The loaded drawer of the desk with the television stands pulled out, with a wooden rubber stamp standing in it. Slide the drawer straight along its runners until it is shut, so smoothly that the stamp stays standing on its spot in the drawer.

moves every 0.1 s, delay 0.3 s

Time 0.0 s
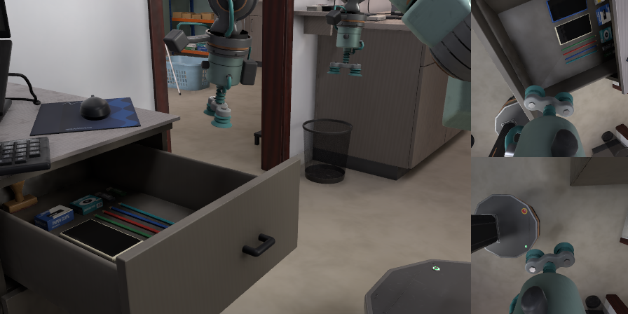C520 R564553525493599489409498542040e624454562 L492551432485599507472489595040e537465479

hold
L503500497501498501500
L506500492502494502500
L512501483504489502500
L519502474506484503500
L523504467507482504500
L524507464507482504500
L523510463507482504500e488495459
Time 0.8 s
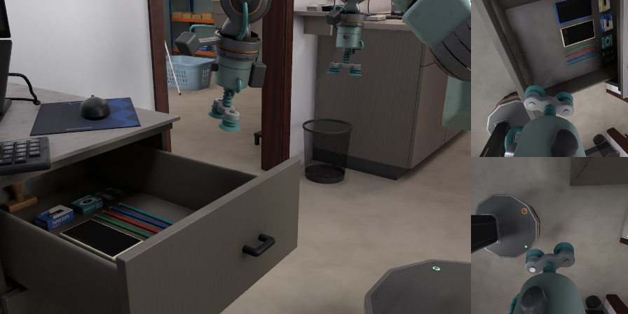C520 R564553525493599489409498542040e623454562 L496552427482598510462484591040e537464476

L522514462506482504500e486498455
L519518462506482504500e485501449
L516522463506482504500e485505445
L512527465506482504500e486511444
L507531468506482504500e487517444
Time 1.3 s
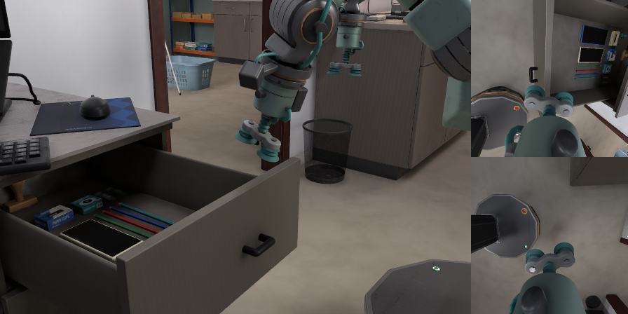C520 R564553525493599489409498542040e624454562 L507557408470594514437469571040e532459456

L501535472507482504500
L496538476506482504500
L490537483506482504500
L485533491506482505500
L484524498505485504500
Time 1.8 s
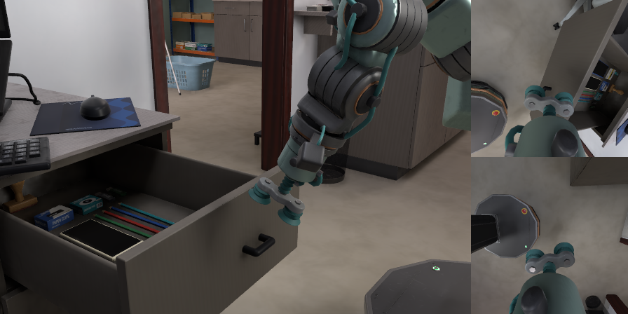C520 R564553525493599489409498542040e624454562 L511573391458590514421456543040e524466426

L486514503504488503500
L491505504502493502500
L497501503501497501500
hold
hold
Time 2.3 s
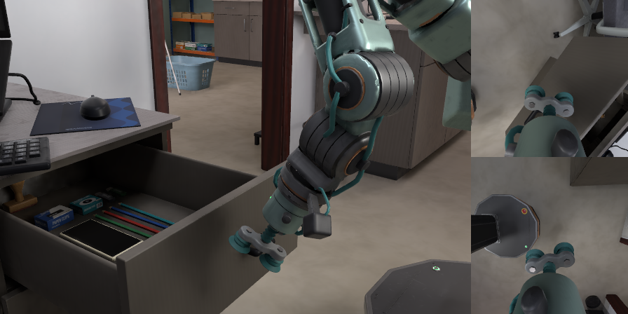C520 R564553525493599489409498542040e624454562 L504586388450586511416448516040e520476413

L499500501
L495500503
L492500505
L491500507
L490499508
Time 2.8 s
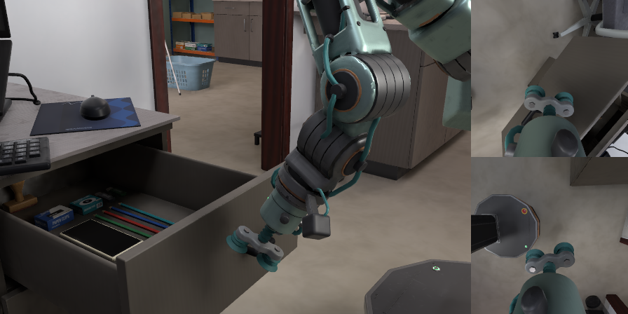C520 R564553525493599489409498542040e623454562 L503586389449585510416448515040e520476413

L489499508501500500500
L487500509
L483500513501501500500
L477500516501501501500
L473500520
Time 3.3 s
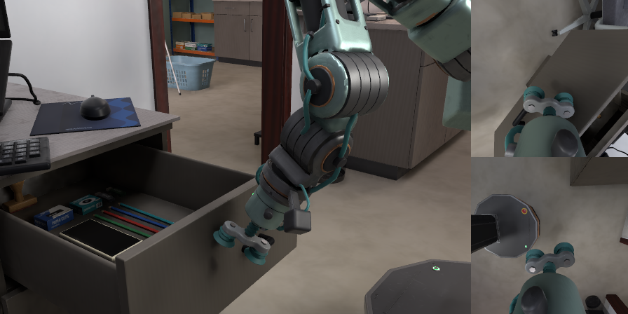C520 R564553525493599489409498542040e623454562 L498586392449585511416448514040e519476417

L469499523502500501500
L465499525
L463500526502501500500
L462500527502501501500
L463500527502501501500
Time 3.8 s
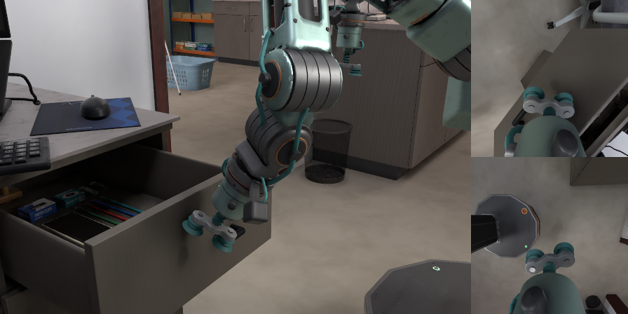C520 R564553525493599489409498542040e624454562 L486586402448585513416447513040e517475425

L463499527502501501500
L463499527502501501500
L463499527502500501500
L463500527502500501500
L464500526502501501500
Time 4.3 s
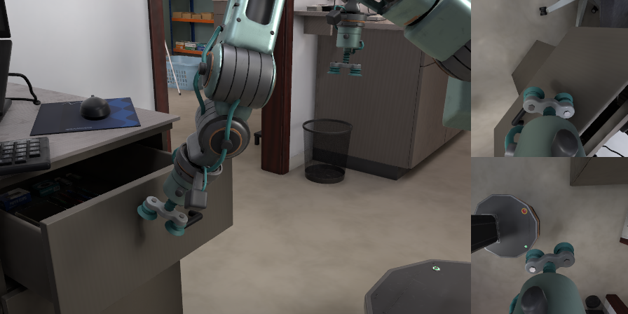C520 R564553525493599489409498542040e624454562 L467587415448584517417446512040e515477436

L465499525502501501500
L469499523
L474499520501500500500
L480499515501500500500
L483499511
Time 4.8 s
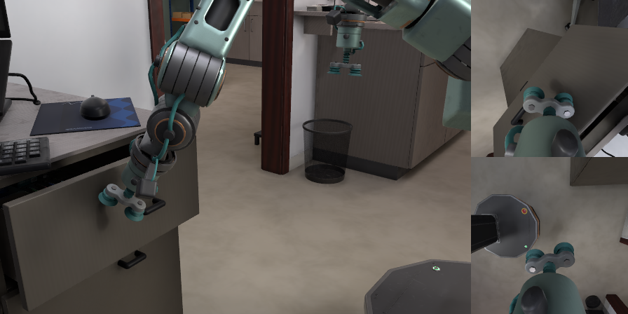C520 R564553525493599489409498542040e624454562 L450587428447582520418444511040e513481443

L487500509501501501500
L490500507
L492500506
L492499505
L495499504
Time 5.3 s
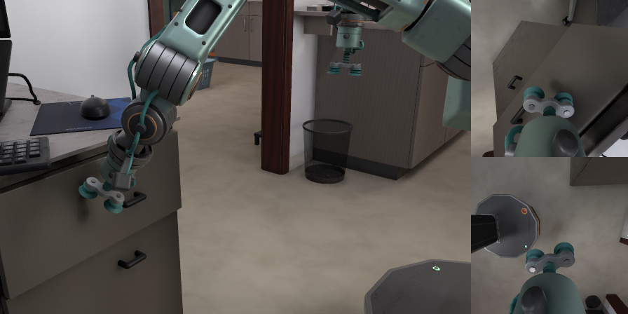C520 R564553525493599489409498542040e623454562 L441587435446582522418443510040e512484445

hold
hold
hold
L507499495
L516499488499499499500
L528496479498499499500
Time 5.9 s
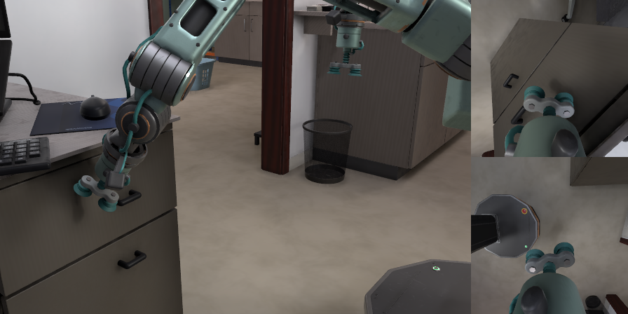C520 R564553525493599489409498542040e623454562 L439587437446581522418443511040e511486446

L538492473
L541487471498500499500
L539485472498500499500
L529486479
L518489487499500499500
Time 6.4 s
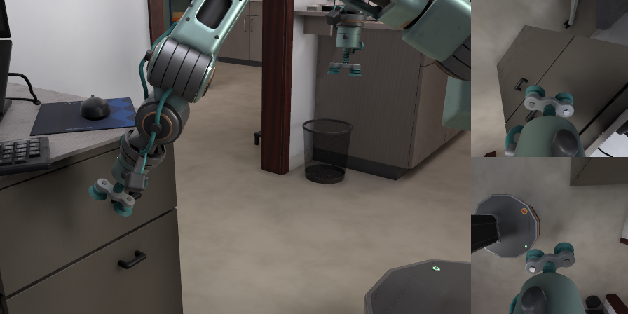C520 R564553525493599489409499542040e623454562 L449585429447582520418444511040e514480444

L509494494
hold
hold
hold
hold
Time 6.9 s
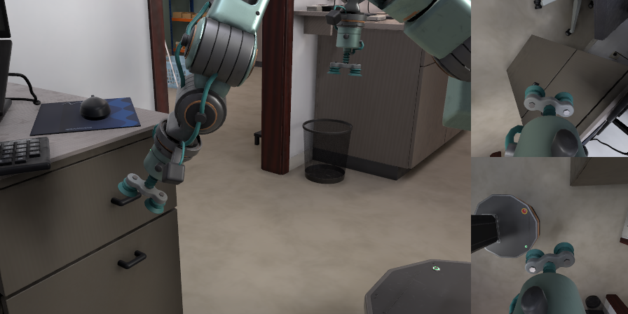C520 R564553525493599489409498542040e623454562 L462579419447583518417445512040e518473441

hold
hold
hold
hold
hold
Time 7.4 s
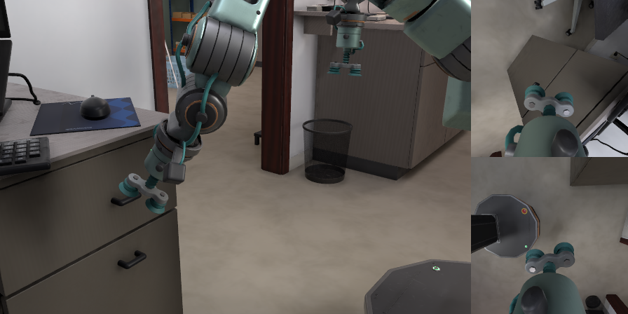C520 R564553525493599489409498542040e623454562 L462579419448583518417445512040e518473441

hold
hold
hold
hold
hold
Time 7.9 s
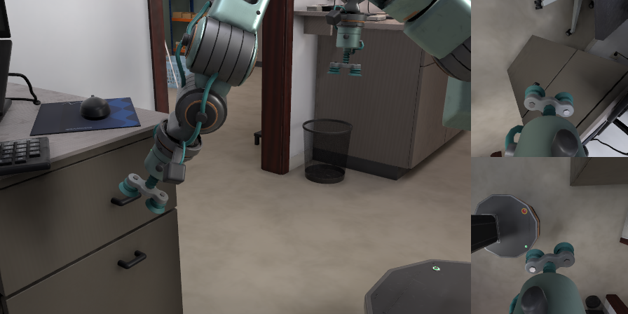C520 R564553525493599489409498542040e623454562 L462579419448583518417445512040e518473441

done
